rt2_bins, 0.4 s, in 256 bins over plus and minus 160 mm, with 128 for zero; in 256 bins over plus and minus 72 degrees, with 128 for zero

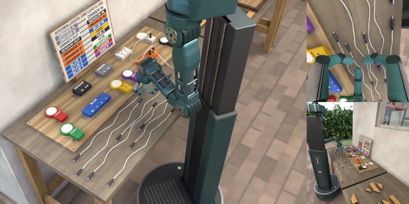R 128 -250 100, 1 0 -100, 19 98 1, 24, tips 0 -20 137, 18 10 136, -18 10 137. Base. Camera 558 975 1346, -25 -65 -71, -94 35 1

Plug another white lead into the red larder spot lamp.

0 128 127 128 128 128 128 213 128 128 128 128 128 128 128 128 128 182 123 108
